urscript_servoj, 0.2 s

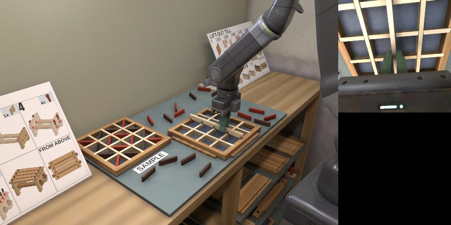R joints -13 33 105 0 42 7, 459 26 51, 0 0 -100, 11 -99 0, 7. Torso joints 487. Base. Camera -85 767 575, 66 -59 -46, -67 -74 -1
servoj([-0.2271, 0.5700, 1.8377, 0.0008, 0.7327, 0.1183])
rq_move(238)
set_torso([0.487])
set_base([0.000, 0.000, 0.0000])

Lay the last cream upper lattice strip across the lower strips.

servoj([-0.2287, 0.5905, 1.8418, 0.0007, 0.7068, 0.1199])
rq_move(255)
